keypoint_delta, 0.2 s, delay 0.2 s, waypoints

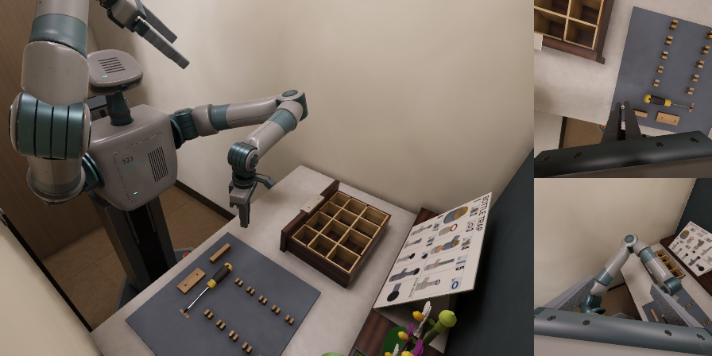R -231 172 776, 54 72 44, 41 24 -88, 128. L -56 678 652, 0 100 0, -27 0 -96, 8. Base. Camera 849, 2 60 80, 100 -3 0

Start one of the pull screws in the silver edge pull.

R501500500499500501500501501 L569498545512501509492500495 B499500500
